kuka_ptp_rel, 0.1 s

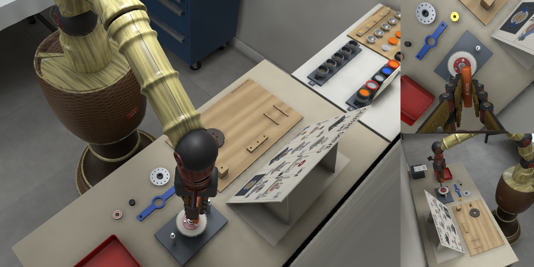R joints 19 30 21 66 0 62 -144, 698 -234 197, 0 0 -100, 82 57 0, 14. Torso joints 248. Base. Camera 908 -507 1039, -34 45 -83, 79 61 1

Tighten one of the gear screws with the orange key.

PTP_REL {A1 0.17, A2 -0.03, A3 0.02, A4 0.03, A5 0.49, A6 -0.07, A7 11.60}
GRIP(0.2)
